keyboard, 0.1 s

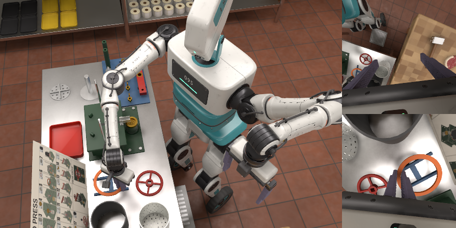R -193 1367 581, 0 100 -1, -88 0 48, 12. L 232 971 427, 0 100 0, 64 0 -77, 128. Base. Camera 1409, 1 82 57, 100 -1 0

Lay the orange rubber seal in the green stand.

R> r23 x5
